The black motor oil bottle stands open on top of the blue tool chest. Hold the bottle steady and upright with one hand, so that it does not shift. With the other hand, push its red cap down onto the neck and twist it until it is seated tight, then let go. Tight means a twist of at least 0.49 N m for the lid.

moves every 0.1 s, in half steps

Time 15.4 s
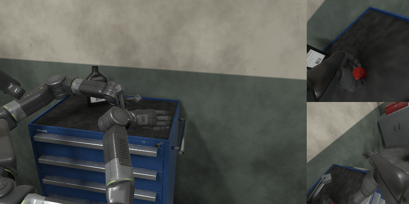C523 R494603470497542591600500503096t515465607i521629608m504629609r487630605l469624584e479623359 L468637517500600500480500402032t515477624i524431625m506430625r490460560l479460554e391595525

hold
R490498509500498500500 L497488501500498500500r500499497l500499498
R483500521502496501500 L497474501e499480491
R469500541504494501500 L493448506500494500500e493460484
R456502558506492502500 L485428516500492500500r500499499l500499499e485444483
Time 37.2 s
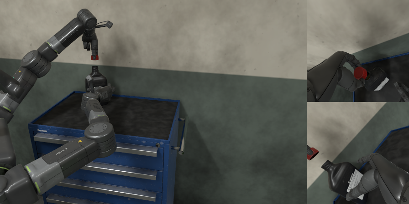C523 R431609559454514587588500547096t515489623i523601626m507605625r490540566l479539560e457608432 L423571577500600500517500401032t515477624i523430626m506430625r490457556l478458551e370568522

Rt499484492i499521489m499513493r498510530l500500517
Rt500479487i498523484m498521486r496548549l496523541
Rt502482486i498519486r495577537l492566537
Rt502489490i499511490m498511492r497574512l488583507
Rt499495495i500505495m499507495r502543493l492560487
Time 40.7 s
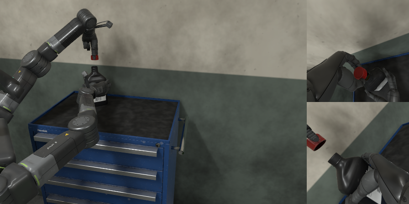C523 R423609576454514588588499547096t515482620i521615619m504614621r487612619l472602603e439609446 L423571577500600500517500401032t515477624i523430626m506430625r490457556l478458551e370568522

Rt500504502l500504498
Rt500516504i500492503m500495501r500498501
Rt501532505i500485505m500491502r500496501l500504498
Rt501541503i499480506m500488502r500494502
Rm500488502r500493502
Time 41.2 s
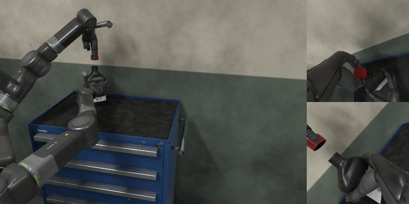C523 R422609576454514588588499547096t515488622i521613619m504612622r487612619l472606601e439609446 L423571577500600500517500401032t515477624i523430626m506430625r490457556l478458551e370568522

Ri499481505m500488502l500499500
Rm500488502r501493502
Rl500499501
hold
hold
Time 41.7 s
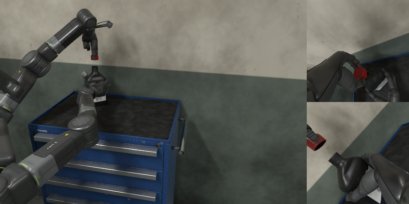C523 R422609576454514588588499547096t515489622i521612620m504611622r488611619l472606601e439609446 L423571577500600500517500401032t515477624i523430626m506430625r490457556l478458551e370568522

hold
Rt500536502i500482505l500501499
hold
hold
hold
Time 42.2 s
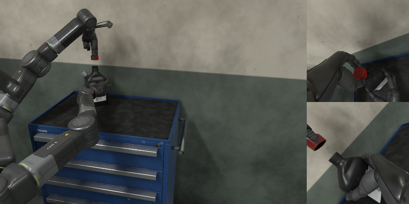C523 R423609576454514588588499547096t515490623i521612620m504612622r488611619l472603603e439609446 L423571577500600500517500401032t515477624i523430626m506430625r490457556l478458551e370568522

L497506497
L496516499
Rt499534502i500481505m500487502r500492502 L496528500
L496534499
L496532499
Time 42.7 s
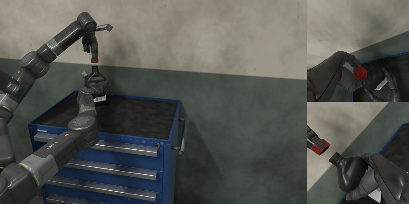C523 R423609576454513588588499547096t515490623i521612620m504612622r487611619l472603603e439609446 L423576578500600500517500401032t515477624i523430626m506430625r490457556l478458551e366571527

L497526497
L499522497
L500520496
L499516497e488506508
L500510496
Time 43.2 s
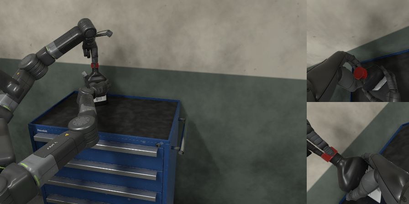C523 R423609576454513588588499547096t515490623i521612620m504612622r487611619l472603603e439609446 L422582578500600500517500401032t515477624i523430626m506430625r490457556l478458551e362574531

L500504496
hold
Rt498533501
hold
hold
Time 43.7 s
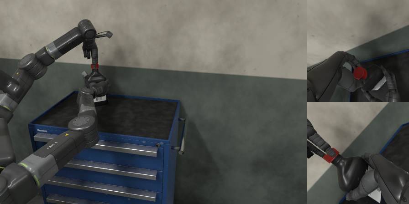C523 R422609576454513588588499547096t515490623i521612620m504612622r487611619l472603603e439609446 L422583578500600500517500401032t515477624i523430626m506430625r490457556l478458551e362574531

L500504496t503475493i499514496m499512496
L500510496t503473492m499513495
Rm501486502r501491503 L499514497i499515496
L499510497500502500500
L500504496500516500500t503471491i498516495m500513495
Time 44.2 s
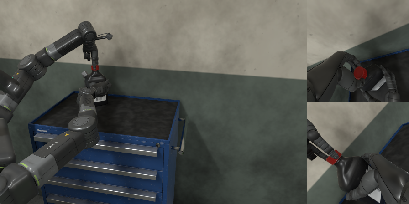C523 R422609576454513588588499547096t515491623i521613619m504612622r488611619l472604603e439609446 L422585578500600500517500401031t515477624i524430625m506431625r490457556l478458551e360575533

Rr501490503 L500502496498534499500t503467489i498517495m500515495
L500502496498562499500t503464486i497519494m500516494
L499502497498584499500t503462485i497520494m500517494
Rt497531501r500489503 L499502497500596500500e436530531
L499502497500600500500i498520493
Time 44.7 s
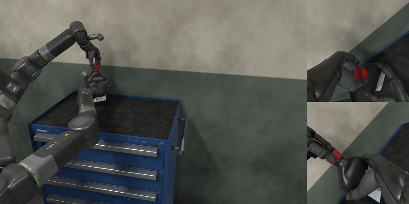C523 R423609576454513588589499547096t515491623i521613620m504612622r488611619l472604602e439609446 L422585578500600500469500405031t516477624i524430625m507431625r490457556l478458551e350579538

L500502496500602500500
L500504496500602500500
L500502496500602500500
L499502497500602500500e511512504
L499502497500602500500
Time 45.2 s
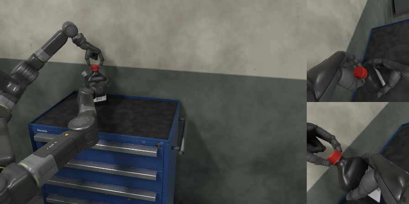C523 R423609576454513588589499546096t515491623i521613620m505612622r488611619l472604602e439609446 L422585578500600500410500457031t516476624i524430625m507431625r490457556l478458551e346585542

L499502497500594500500t502472491i498516496m499514495
L500502496500566500500t501490498i499505499m500505499
L500500494t500501500i500499500m500499500
L499500491t500501500i500499500
L498498493499500502500t500502500i500499500m500499500
